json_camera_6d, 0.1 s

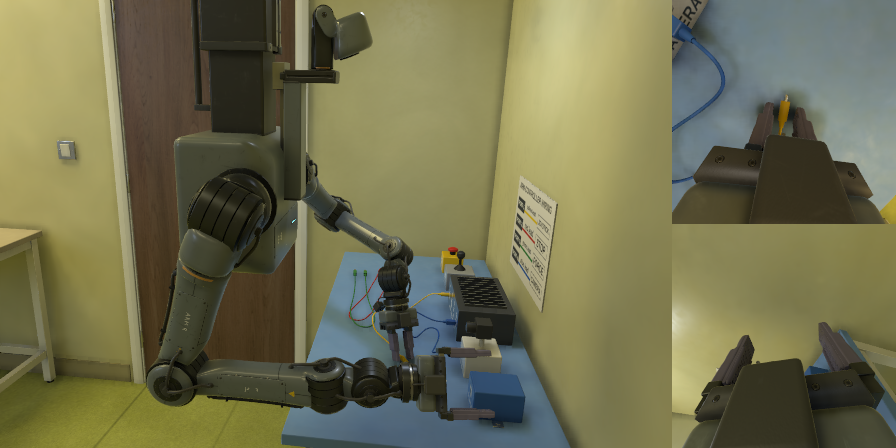R 270 288 926, 100 0 -2, 0 98 -20, 94. L 180 354 1378, 11 99 -11, -94 7 -33, 30. Base. Camera 720, 2 -96 -27
{"right": {"position": [0.270, 0.288, 0.926], "rotation": [-0.025, -0.203, -0.979, -0.003, 0.979, -0.203], "gripper": 0.094}, "left": {"position": [0.180, 0.354, 1.378], "rotation": [0.321, -0.140, -0.937, -0.940, 0.069, -0.333], "gripper": 0.030}, "base": [0.000, 0.000, 0.000]}

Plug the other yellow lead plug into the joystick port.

{"right": {"position": [0.270, 0.288, 0.926], "rotation": [-0.025, -0.203, -0.979, -0.003, 0.979, -0.203], "gripper": 0.094}, "left": {"position": [0.180, 0.354, 1.378], "rotation": [0.321, -0.140, -0.937, -0.941, 0.069, -0.333], "gripper": 0.000}, "base": [0.000, 0.000, 0.000]}
